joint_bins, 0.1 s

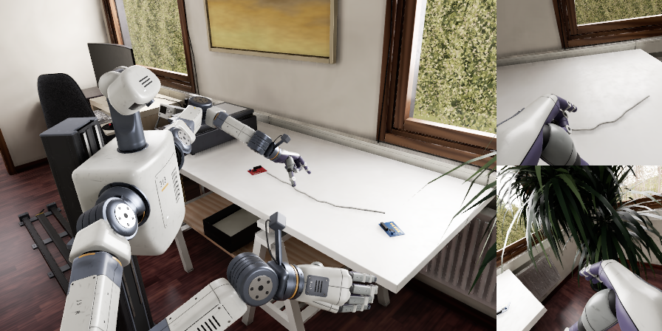R joints 29 68 -17 120 -114 46 -102, 565 -256 995, 31 76 -57, 94 -35 5, 96, tips 15 -12 123, 21 106 124, 4 106 125, -13 107 122, -28 104 102. L joints 31 94 -46 129 36 -63 126, 483 430 865, 44 -24 -87, -49 -87 0, 71, tips 15 12 123, 15 -105 124, 6 -44 74, -10 -40 66, -21 -39 60. Torso joints 588. Base. Camera 493 -858 1526, -15 89 -42, 99 13 -7

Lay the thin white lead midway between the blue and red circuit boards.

128 128 128 128 128 128 128 255 128 128 128 128 128 128 128 128 128 128 128 128 128 128 128 128 129 128 129 128 128 129 190 128 128 128 128 128 128 128 128 128 128 128 128 128 128 128 128 128 128 128
